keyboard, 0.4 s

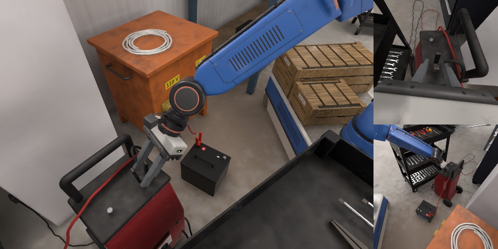R -137 554 303, -51 79 -35, -57 0 82, 46. Camera 1122, -1 74 67, 100 1 0

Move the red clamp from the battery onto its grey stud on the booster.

> d48 r26 w53
